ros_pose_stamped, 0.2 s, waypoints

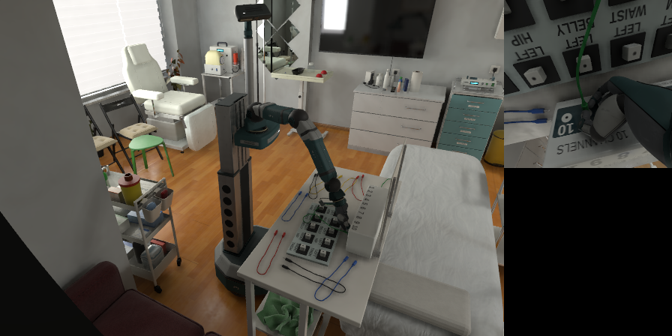R 688 -388 904, 61 -71 -34, 5 47 -88, 1, tips 19 36 106, 18 59 107, 6 45 62. Base. Camera 769 -1612 1915, -37 79 -49, 91 41 -3
pose: {position: {x: 0.6880, y: -0.3877, z: 0.9044}, orientation: {x: -0.146, y: 0.806, z: -0.496, w: 0.288}}
gripper: {position: 0.0006}
thumb: {thumb_x: 0.0192, thumb_y: 0.0362, thumb_z: 0.1062}
index: {index_x: 0.0184, index_y: 0.0588, index_z: 0.1066}
middle: {middle_x: 0.0063, middle_y: 0.0448, middle_z: 0.0624}
base: {forward: 0.0000, left: 0.0000, turn_left: 0.000}

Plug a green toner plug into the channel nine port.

pose: {position: {x: 0.6853, y: -0.3873, z: 0.9053}, orientation: {x: -0.146, y: 0.807, z: -0.495, w: 0.288}}
gripper: {position: 0.0000}
thumb: {thumb_x: 0.0182, thumb_y: 0.0468, thumb_z: 0.0997}
index: {index_x: 0.0203, index_y: 0.0498, index_z: 0.1022}
middle: {middle_x: 0.0063, middle_y: 0.0452, middle_z: 0.0627}
